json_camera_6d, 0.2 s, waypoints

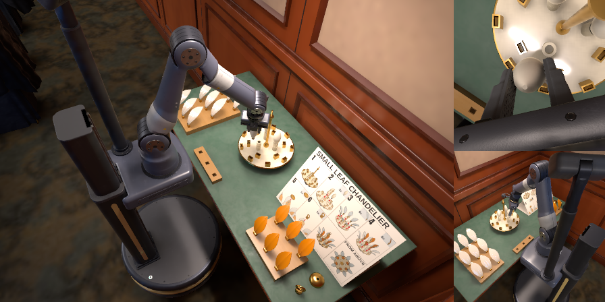R 118 -92 1264, 4 38 92, 98 16 -11, 34. Base. Camera 1096, 1 -63 -78
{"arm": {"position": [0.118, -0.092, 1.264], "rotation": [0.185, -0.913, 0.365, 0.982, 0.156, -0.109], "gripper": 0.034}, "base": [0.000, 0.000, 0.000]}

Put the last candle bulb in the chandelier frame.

{"arm": {"position": [0.150, -0.090, 1.280], "rotation": [0.242, -0.902, 0.357, 0.968, 0.202, -0.146], "gripper": 0.020}, "base": [0.000, 0.000, -0.001]}
